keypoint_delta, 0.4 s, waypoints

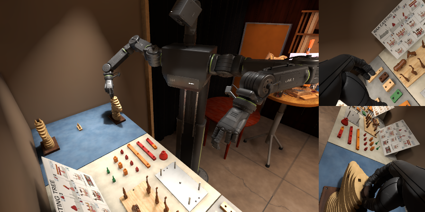R -373 564 1137, 0 100 0, 17 0 -99, 16, tips 11 26 104, 21 54 106, 4 54 105, -9 36 47, -18 35 43. L 197 369 400, 0 100 0, 80 0 61, 53, tips 12 -7 105, 20 -72 105, 5 -72 105, -8 -33 55, -18 -33 50. Base. Camera 789, -1 51 86, 100 2 0

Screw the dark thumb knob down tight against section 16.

R500500500509499486493499515t505523492i498487496m500490496r500500500l500500500 L501500500495500497503499502t500500500i500500500m500500500r500500500l500500499 B500500500
